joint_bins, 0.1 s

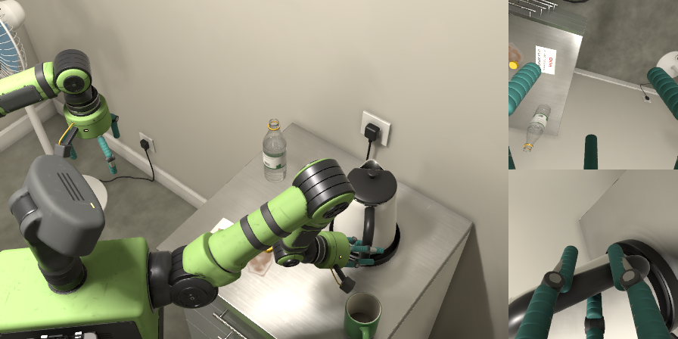R joints -12 129 -55 142 17 -77 45, 217 -606 119, 16 -87 -47, -59 29 -75, 34. L joints 135 8 -88 84 134 -101 81, 349 -36 389, 0 0 -100, 0 100 0, 102. Torso joints 744. Camera -536 -324 1340, 65 -2 -76, -8 -100 -4

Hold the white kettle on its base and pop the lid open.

125 118 148 125 150 111 123 0 128 128 128 128 128 128 128 255 128
